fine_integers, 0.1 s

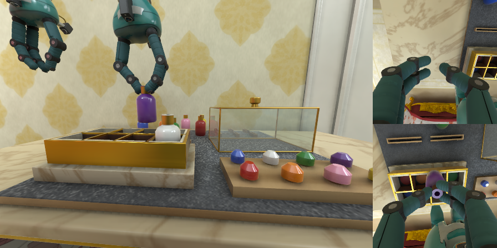R 433 116 960, 0 -7 -100, 1 -100 7, 7, tips 0 -12 145, 12 10 146, -12 14 146. L 465 375 1020, 0 -1 -100, -1 -100 1, 13, tips 0 16 146, 12 -14 147, -12 -14 147. Base. Head 5 8. Camera 181 8 918, 99 9 -14, 9 -100 0
43312,11631,95995,30757,84,42,658,0,-1178,14471,1152,1010,14588,-1151,1370,14631,46542,37528,102019,31364,-193,74,1295,0,1571,14581,1152,-1435,14675,-1151,-1433,14678,0,0,0,875,1396

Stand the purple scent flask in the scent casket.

39387,13999,95695,30775,88,-8,0,0,-130,13988,1151,338,14302,-1152,393,14244,46547,37529,101995,31364,-193,78,1292,0,1567,14586,1151,-1447,14670,-1151,-1444,14674,0,-11,0,856,1392
